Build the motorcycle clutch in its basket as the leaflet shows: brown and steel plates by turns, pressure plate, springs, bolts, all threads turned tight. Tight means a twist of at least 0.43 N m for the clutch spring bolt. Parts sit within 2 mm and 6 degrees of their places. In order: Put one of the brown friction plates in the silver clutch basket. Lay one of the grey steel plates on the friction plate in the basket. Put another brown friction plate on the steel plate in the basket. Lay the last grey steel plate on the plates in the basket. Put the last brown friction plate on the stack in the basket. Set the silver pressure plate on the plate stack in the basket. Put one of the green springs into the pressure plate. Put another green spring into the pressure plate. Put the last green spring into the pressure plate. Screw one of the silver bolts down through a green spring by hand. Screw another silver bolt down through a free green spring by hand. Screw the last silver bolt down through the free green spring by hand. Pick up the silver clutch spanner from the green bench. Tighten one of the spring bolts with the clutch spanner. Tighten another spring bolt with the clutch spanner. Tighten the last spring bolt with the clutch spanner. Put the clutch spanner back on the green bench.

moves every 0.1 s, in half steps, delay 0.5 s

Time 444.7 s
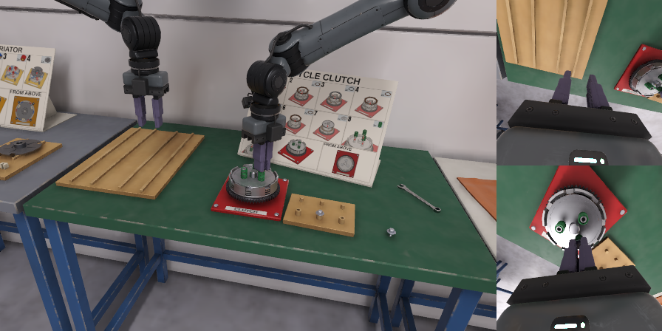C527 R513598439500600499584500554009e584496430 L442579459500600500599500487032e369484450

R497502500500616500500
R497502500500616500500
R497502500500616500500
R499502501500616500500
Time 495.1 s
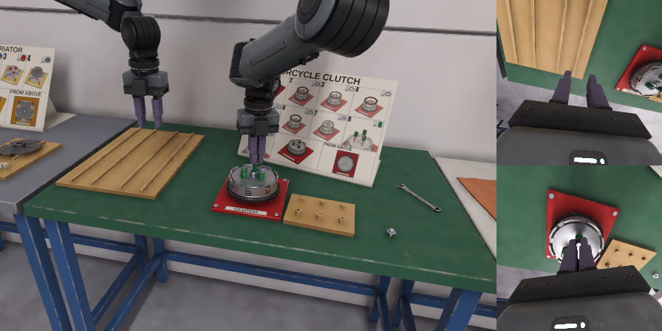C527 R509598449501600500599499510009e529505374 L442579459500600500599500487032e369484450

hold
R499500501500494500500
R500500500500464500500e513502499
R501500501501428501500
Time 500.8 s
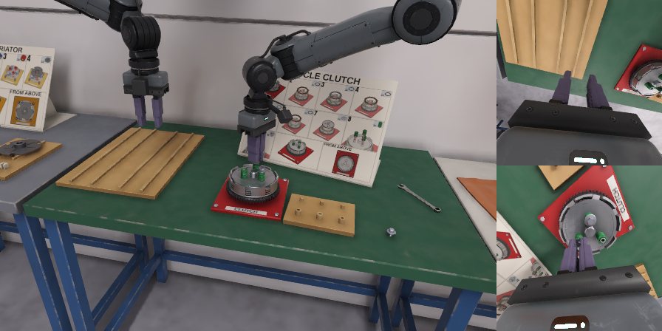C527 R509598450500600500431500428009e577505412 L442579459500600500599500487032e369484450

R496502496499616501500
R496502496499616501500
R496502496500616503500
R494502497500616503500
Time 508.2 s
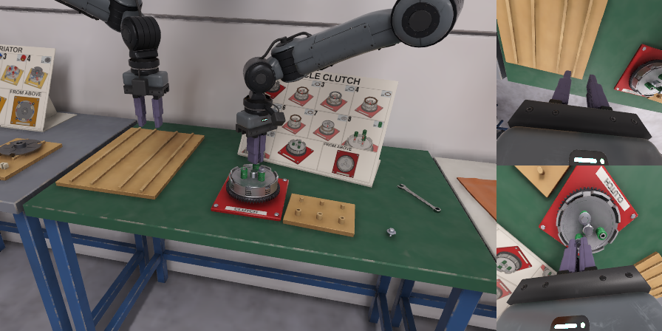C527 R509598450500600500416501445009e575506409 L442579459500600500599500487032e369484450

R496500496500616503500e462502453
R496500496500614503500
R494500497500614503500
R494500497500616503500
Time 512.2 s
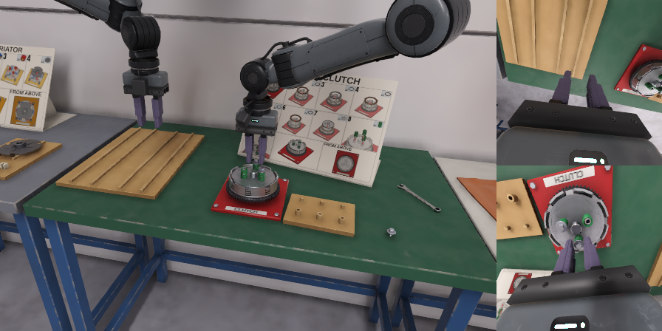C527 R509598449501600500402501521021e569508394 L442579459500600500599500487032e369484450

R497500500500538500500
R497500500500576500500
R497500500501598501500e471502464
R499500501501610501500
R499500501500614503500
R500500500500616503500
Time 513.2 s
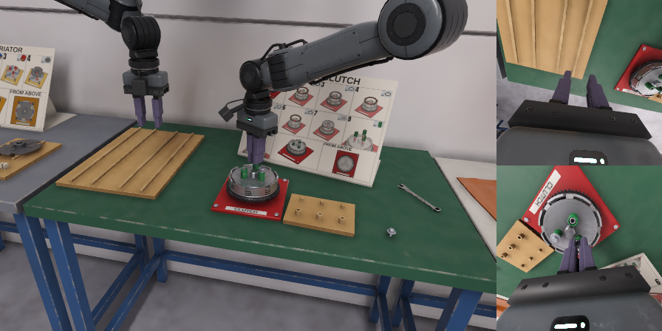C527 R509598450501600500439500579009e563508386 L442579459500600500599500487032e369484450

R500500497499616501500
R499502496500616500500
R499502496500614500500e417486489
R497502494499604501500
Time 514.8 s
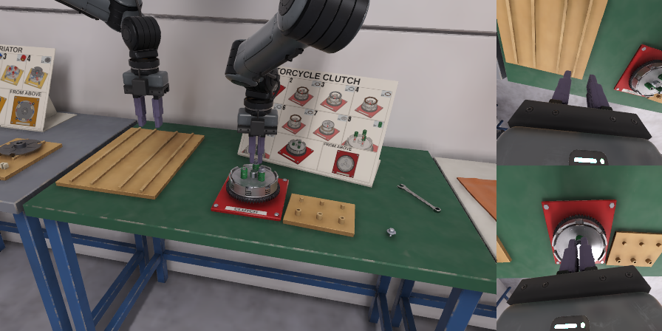C527 R509599450500600500600500495016e524504375 L442579459500600500599500487032e369484450

R533494479500470500500e517494475
R561500462500446500500
R587500448500426500500
R601500440500414500500
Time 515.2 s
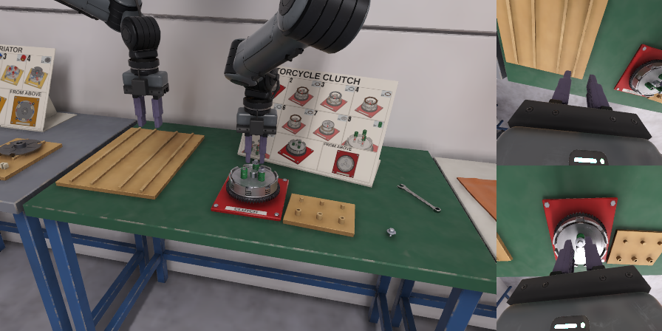C527 R509598449500600500600500495024e525504374 L442579459500600500599500487032e369484450

R602500439500410500500e566468430
R602500439500410500500e558464437
R604500437500410500500e550464445
R602500436500408500500e553464454
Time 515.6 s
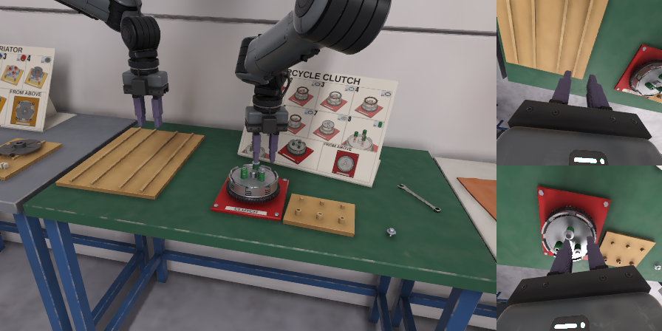C527 R516596445500600500598500519030e531503368 L442579459500600500599500487032e369484450

R604502437500408500500e567466465
R602512439499408501500e586468479
R602528439499408501500e606466494
R597550441500414503500e610472512
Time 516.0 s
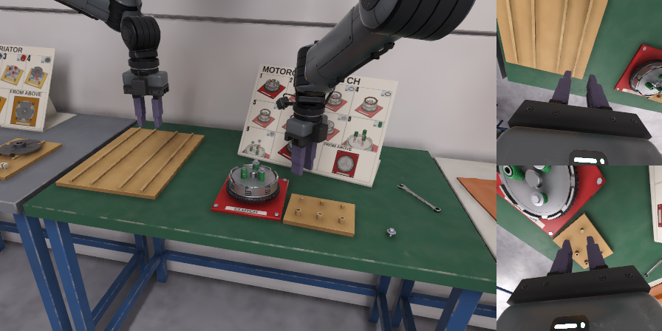C527 R539596432500600500564500576030e546497353 L442579459500600500599500487032e369484450

R588566444499422501500e596482529
R568558458500442500500e566490530
R545540475500462500500
R521522487500480500500
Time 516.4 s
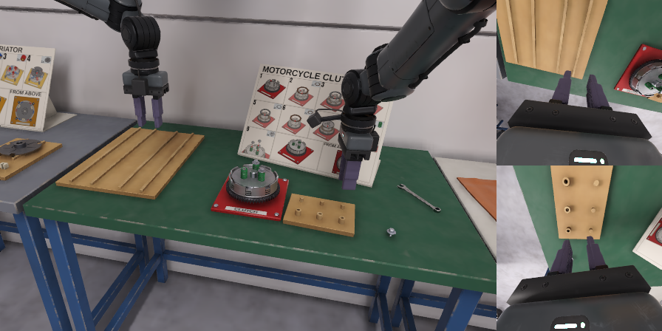C527 R559596419501600500508500600030e562489345 L442579459500600500599500487032e369484450

hold
hold
hold
hold
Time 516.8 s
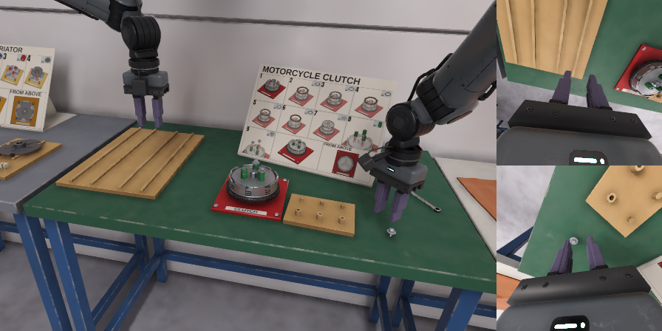C527 R581609406500600500444500583030e582484350 L442579459500600500599500487032e369484450

R500510500500500500485
R500520503
R500524503500502500500
R500520503
R501512501
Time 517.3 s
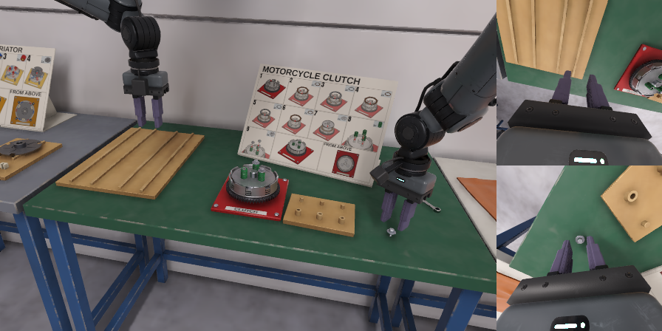C527 R584612404500600500437500577030e584485351 L442579459500600500599500487032e369484450

hold
R500504500
R500506500500500500485
R500506500
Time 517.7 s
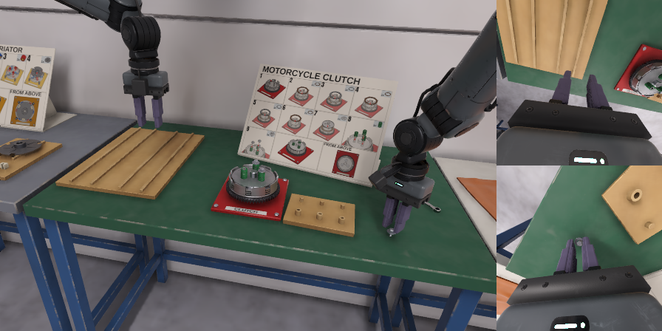C527 R584615404500600500437500578015e583487353 L442579459500600500599500487032e369484450

hold
hold
hold
hold
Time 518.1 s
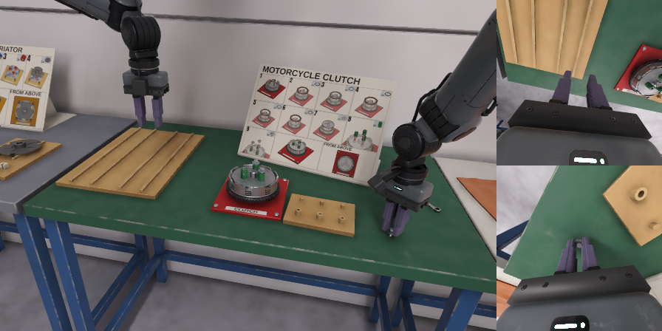C527 R584617405500600500437500578015e582488354 L442579459500600500599500487032e369484450

hold
hold
R499490499
R496474501500496500500
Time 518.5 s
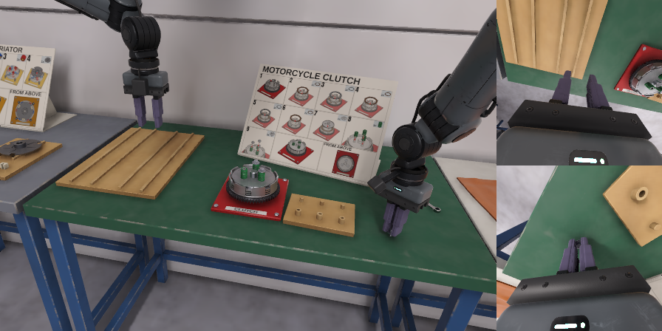C527 R584617405500600500437500578009e582488355 L442579459500600500599500487032e369484450

R484448507500484500500
R470426515500466500500
R447420524500442500500
R426424531500422500500
R413442538500410500500
R411466537499406501500e536510548
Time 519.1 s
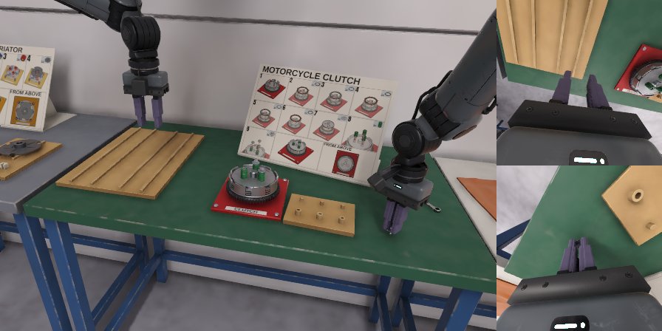C527 R584615405500600500436500577009e583487353 L442579459500600500599500487032e369484450

R411484540499406501500
R412496539500404500500
R409500539500404500500
R412500539500406500500
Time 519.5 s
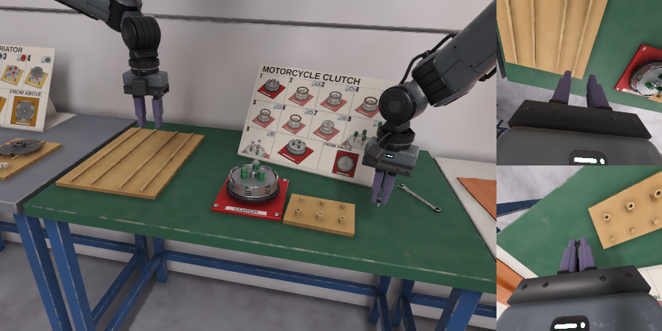C527 R573598410500600500411500545009e592479351 L442579459500600500599500487032e369484450

R411500540499406501500
R412500539499406501500
R409500539500406500500
R411500537500406500500
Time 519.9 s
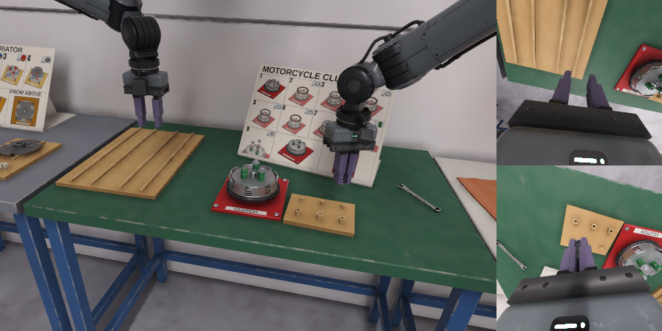C527 R553593418500600500403500474009e597483363 L442579459500600500599500487032e369484450

R412500539500406500500
R412500539499406501500
R418500536499412501500
R428498532500422500500
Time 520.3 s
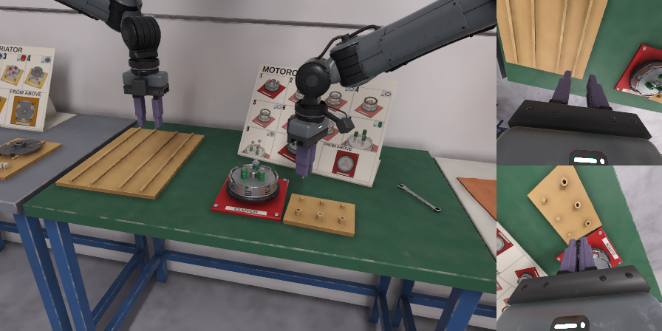C527 R533593427500600500445500416009e593494378 L442579459500600501599500487032e369484450

R449498522500444500500
R469500514500468500500
R487500504499486501500
R496500501
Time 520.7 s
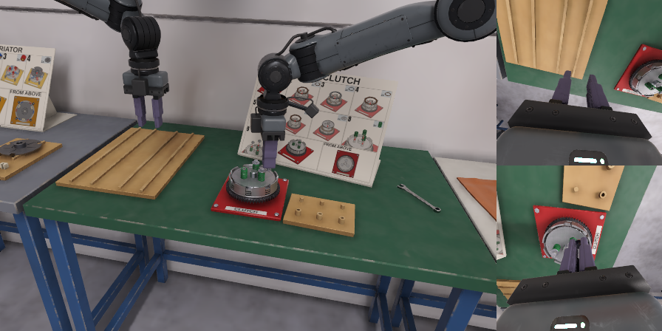C527 R514593436500600500515500401009e584502397 L442579459500600501599500487032e369484450

R500500500500500500500
R500500500
hold
hold
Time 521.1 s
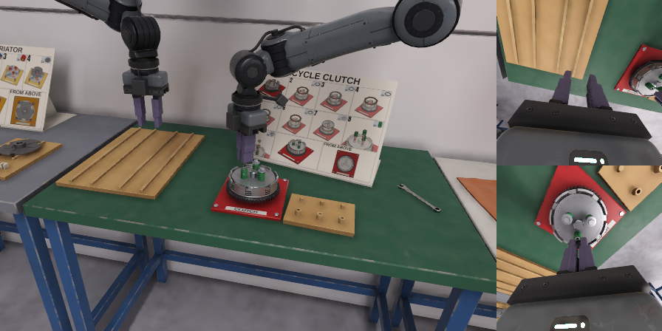C527 R502593441500600500556500417009e575506409 L442579459500600500599500487032e369484450

hold
R501506501
R501512501
R501510501
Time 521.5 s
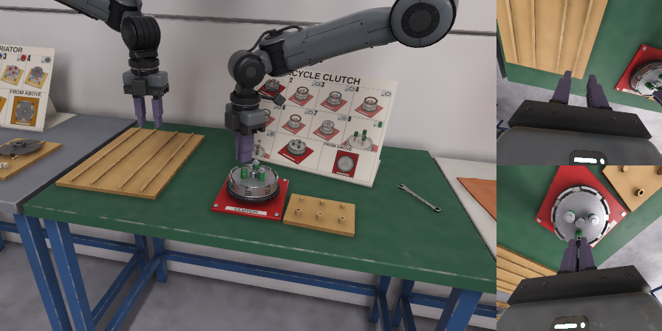C527 R501593441500600500558500419009e574506409 L442579459500600500599500487032e369484450

R501508501
R501510501
R500512500
R500512500
R500510500
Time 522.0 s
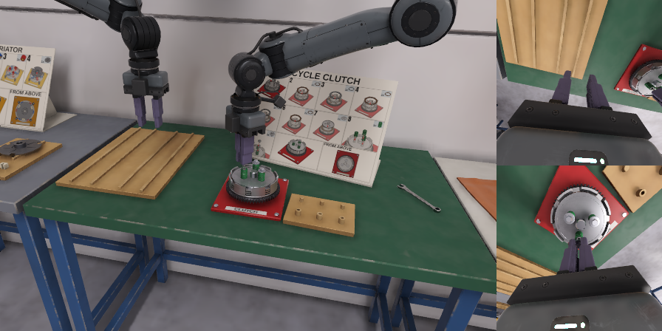C527 R502595441500600500558500419009e575506410 L442579459500600500599500487032e369484450

R500506500
hold
hold
R500502500500536500500
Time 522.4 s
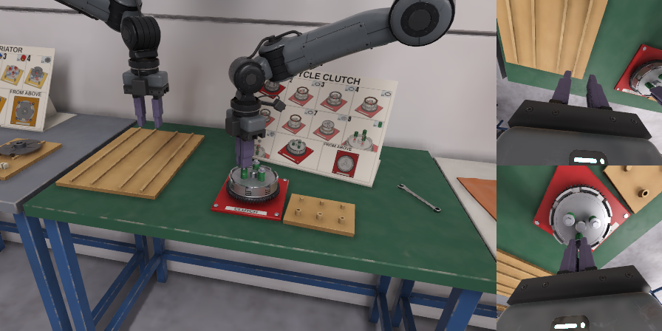C527 R502597441500600500558500419009e574506411 L442579459500600500599500487032e369484450

R500502500500574500500
R500502500500598500500
R500502500500610500500
R500502500500616500500
R500502500500616500500
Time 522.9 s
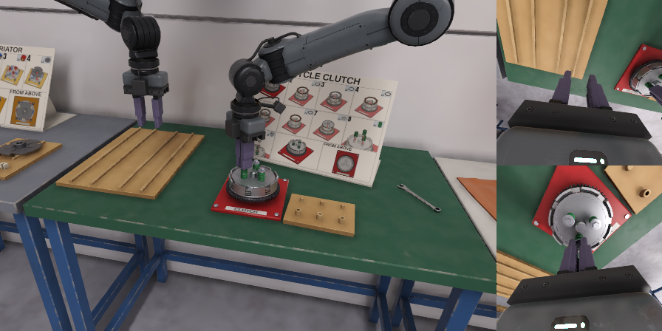C527 R502598441500600500558500419009e574506412 L442579459500600500599500487032e369484450

R500502500500616500500
R500502500500616500500
R500502500500616500500
R500502500500616500500
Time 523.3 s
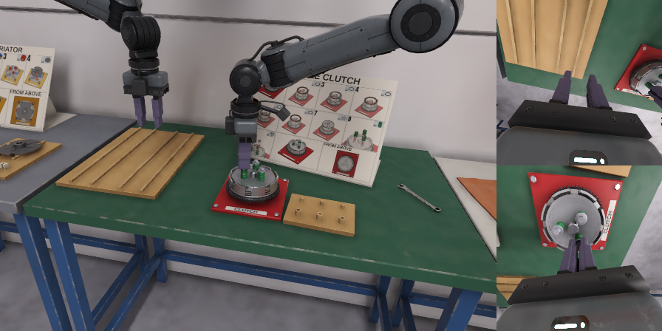C527 R502598441500600500493500400009e571507400 L442579459500600500599500487032e369484450

R500502500500618500500
R500502500501618501500
R500502500501616501500
R500502500499616501500e442496470
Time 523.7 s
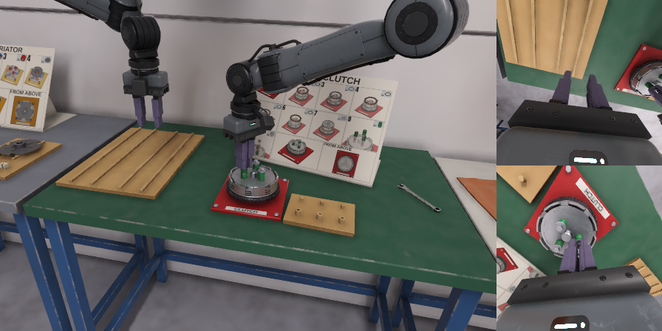C527 R502598441500600500419500441009e565508388 L442579459500600500599500487032e369484450

R500502500499616501500
R500502500500616500500
R500502500500616500500
R500502500500618500500
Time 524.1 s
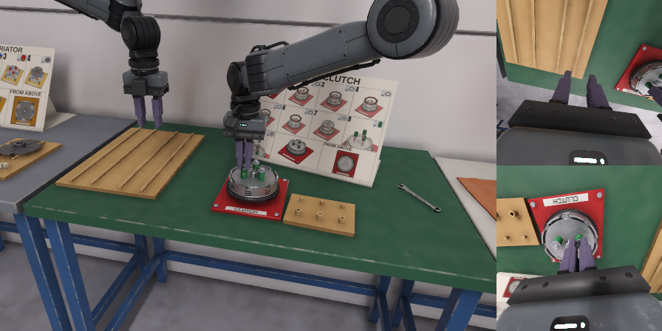C527 R502598442500600500403500526009e556508379 L442579459500600500599500487032e369484450

R500502500500618500500e410476485
R501502499500616500500e436482490
R501502499500616500500e472492494
R501502499500616500500e499498499
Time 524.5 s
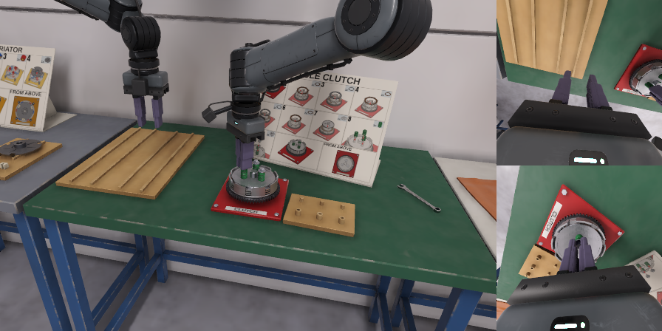C527 R502598442500600500457500591009e542507373 L442579459500600500599500487032e369484450

R500502500500616500500e501498499
R500502500500614500500e497498500
R501502499500602500500e499500499
R501502499500584500512e501502499
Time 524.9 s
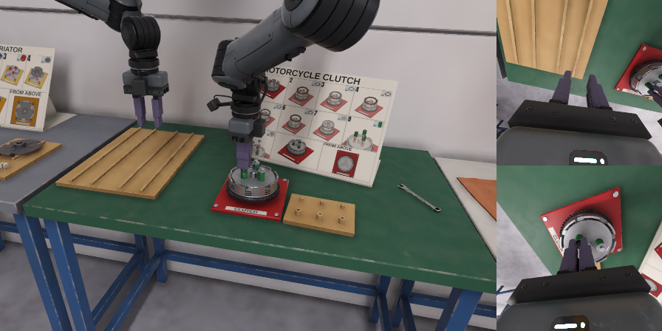C527 R502598442500600500543500590009e525502370 L442579459500600500599500487032e369484450

R501502499500550500500e503502500
R501502499500518500500
hold
hold
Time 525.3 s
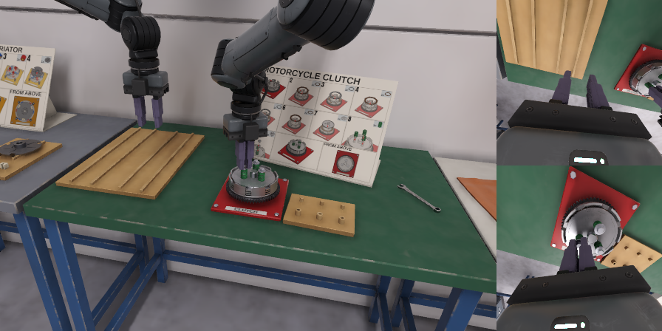C527 R502598441500600500597500524009e524502370 L442579459500600500599500487032e369484450

hold
R500498500500494500500
R500498500500462500500e508502503
R499500501500428500500
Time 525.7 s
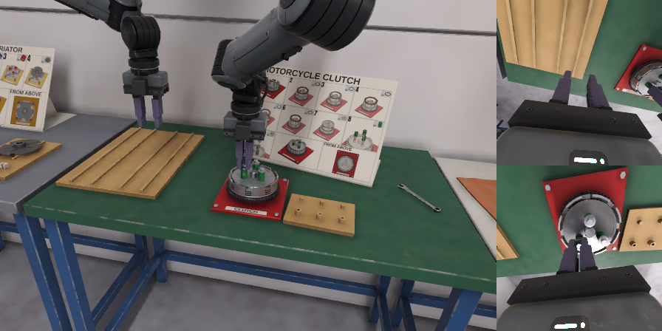C527 R502598441500600500599500483017e524502370 L442579459500600500599500487032e369484450

R499500501500404500500
R503500500500392500500e588522515
R501500501500386500500
R500500500500386500500
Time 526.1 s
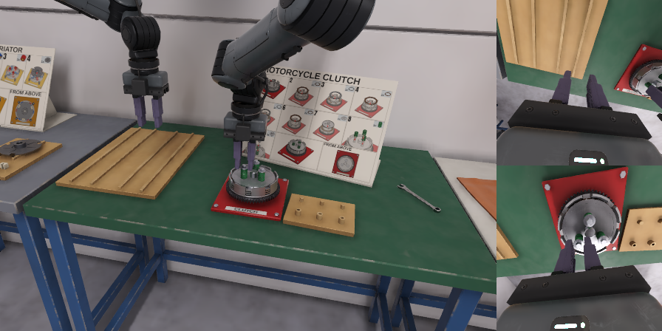C527 R502598441500600500599500485021e524502369 L442579459500600500599500487032e369484450

R499500501500386503500e571508523
R500500500499386501500
R501500499500386500500
R497498500500386503500
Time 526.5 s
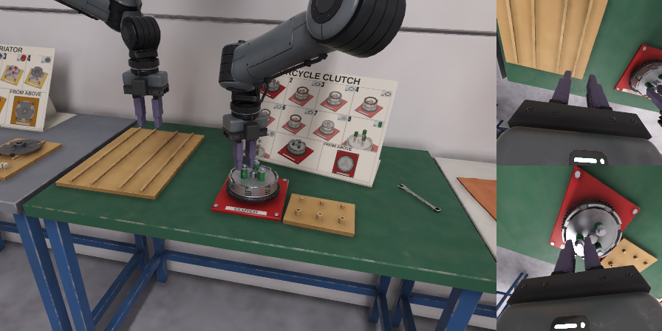C527 R502598441500600500586500551021e537506372 L442579459500600500599500487032e369484450

R500498500499388501500
R500500500499388501500e541500539
R499500501499386501500
R500500503500386500500
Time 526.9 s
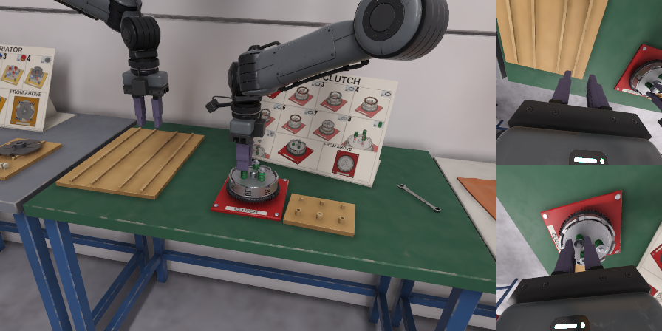C527 R502598441501600500516500599021e554508378 L442579459500600500599500487032e369484450

R499500501500388500500
R499500501499386501500
R500500500499386501500
R499500499499388501500e519494565
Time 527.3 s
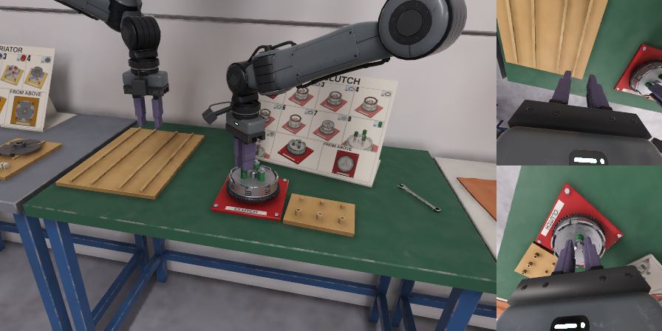C527 R502598441500600500434500575021e564508385 L442579459500600500599500487032e369484450

R500500500499388499500
R500500503499386499500
R499500501499386501500
R497500500499388501500
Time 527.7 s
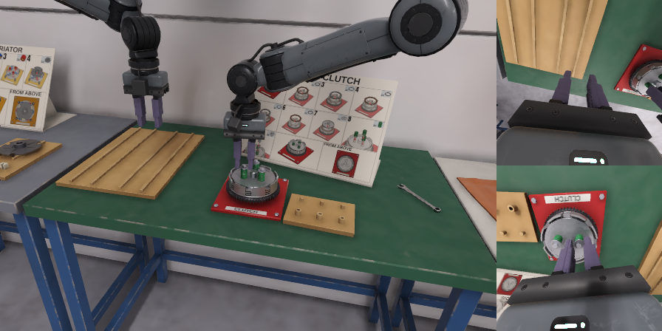C527 R502598442500600501400500496021e571508396 L442579459500600500599500487032e369484450

R500500500500388500500e501478581
R499500499500386500500
R501500501499388499500
R500500500499388499500
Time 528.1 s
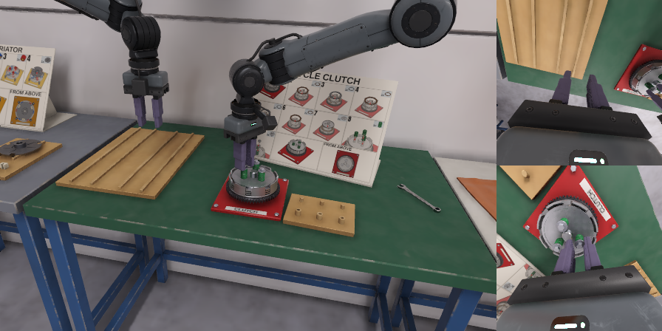C527 R502598441500600501439501421021e575506412 L442579459500600501599500487032e369484450

R497498500500386500500
R500498500500390500500e478464572
R500500500500410500500
R500500500500434500479
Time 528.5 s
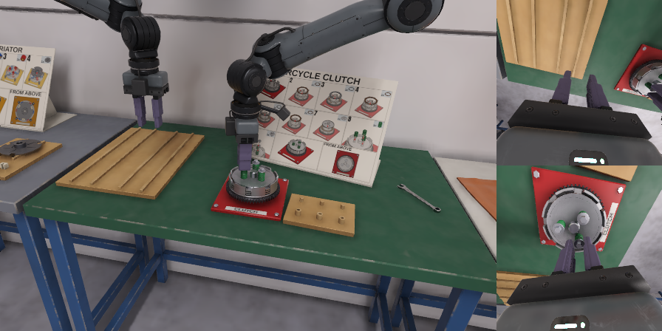C527 R502598441500600501522501403021e575501429 L442579459500600501599500487032e369484450

R501500499497464500500
hold
R500500500500498500500
hold
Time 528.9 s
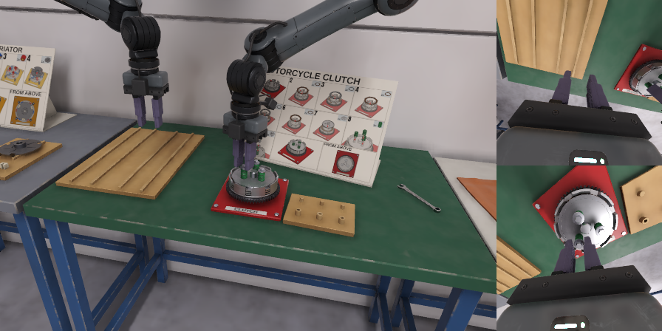C527 R502598441500600500589500454021e572494445 L442579459500600500599500487032e369484450

hold
hold
hold
R499500499500538500500
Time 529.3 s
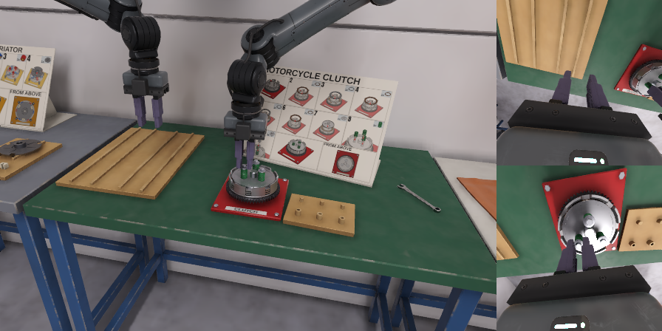C527 R502598442500600500599500484010e569491450 L442579459500600500599500487032e369484450

R499500499500576500500
R499500499500598500500
R499500499500610500500
R499500499499614501500e517530432
R499500499499616501500
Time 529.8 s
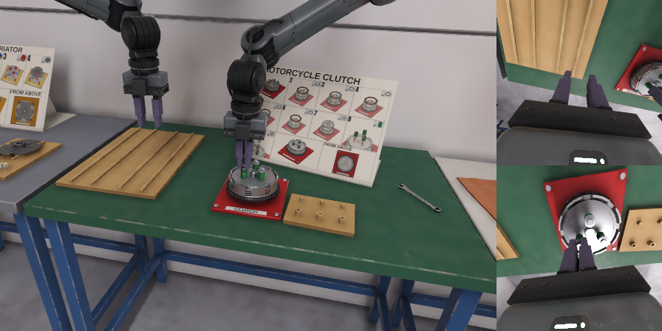C527 R502598442500600500598500480009e569491450 L442579459500600500599500487032e369484450

R499500499500616500500
R499500499500614500500
R497500500500614500500
R497500500501616501500
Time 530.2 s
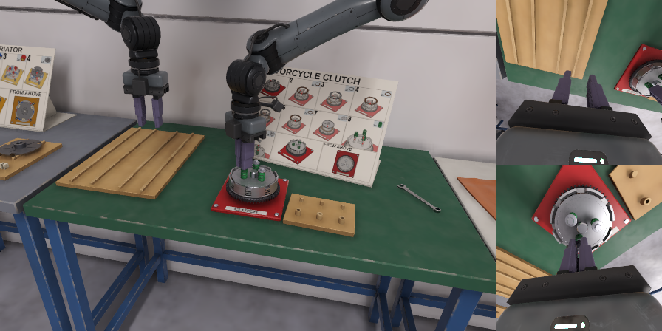C527 R502598442500600500557500418009e573497438 L442579459500600500599500487032e369484450

R499500501501616501500e492514426
R499500501499616501500
R499500501499616501500
R499500501500616500500
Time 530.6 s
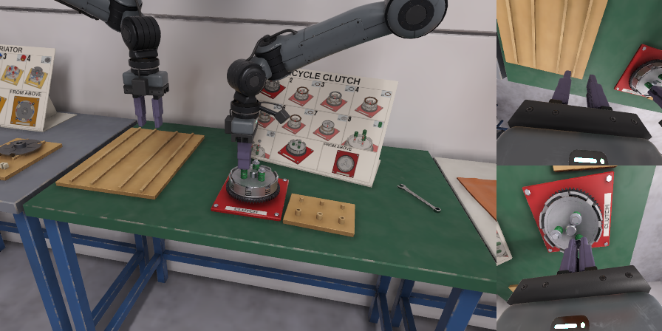C527 R502598441500600500473500404009e575503421 L442579459500600500599500487032e369484450

R500500500500616500500
R500500500501614501500e478502449
R500500500501614501500
R500500500500616500500
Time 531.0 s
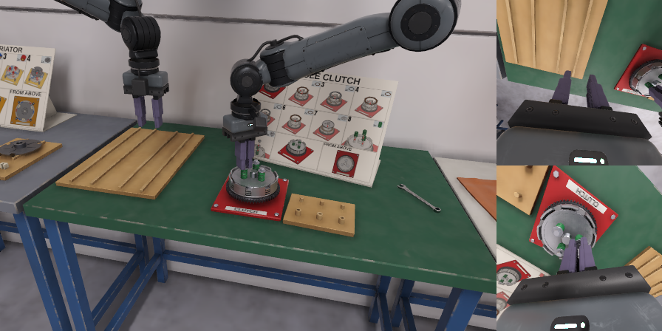C527 R502598441500600500408500460009e573507404 L442579459500600500599500487032e369484450

R501500501500616500500
R501500501500614500500e459500461
R501500501500616500500
R500500500500616500500
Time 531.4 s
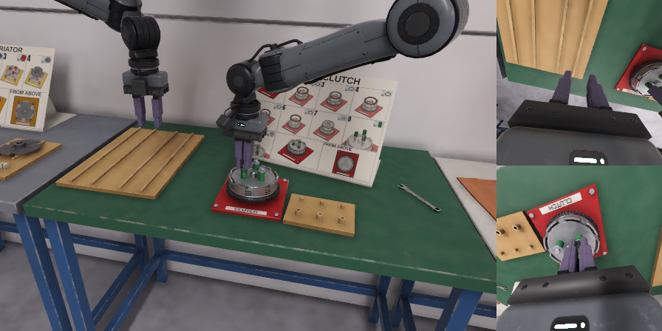C527 R502598441500600500410500544009e568508391 L442579459500600500599500487032e369484450

R500500500500614500500e444496468
R501500499500614500500
R501500499500616500500e430490471
R501500499500616500500
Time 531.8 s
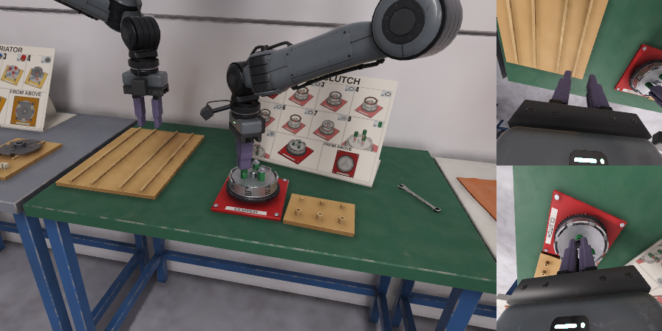C527 R502598441500600500478500597009e560508382 L442579459500600500599500487032e369484450

R500500500500614500500e415482477
R500500500500610500500
R501500499500592500500e427480488
R500500497500568500512e469490494
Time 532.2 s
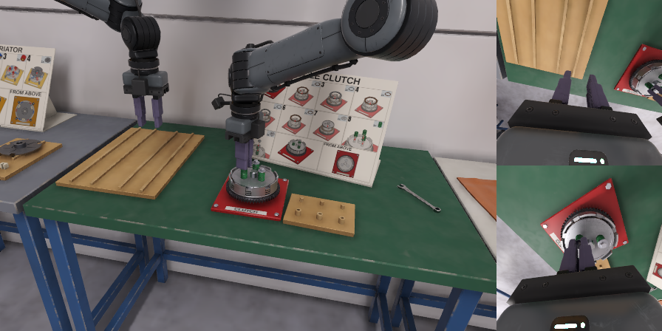C527 R502598442500600500552500586009e547507375 L442579459500600500599500487032e369484450

R500500497500536500500
R500500497500512500500
hold
hold
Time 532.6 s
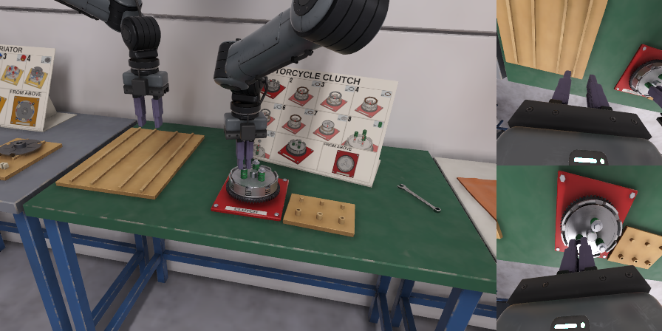C527 R502598442500600500600500507009e529504370 L442579459500600500599500487032e369484450

hold
R500500503500494500500
R500500500500464500500e504502501
R500500500500428500500e516504502
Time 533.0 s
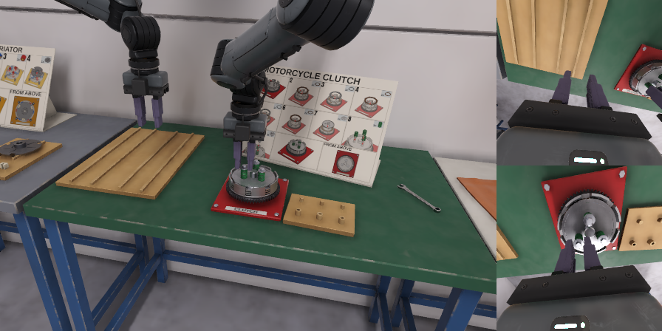C527 R502598441500600500599500483021e524502370 L442579459500600500599500487032e369484450

R499500501500404500500
R501500501500392500500e579522512
R501500501500386500500
R500500500499386501500e582514520
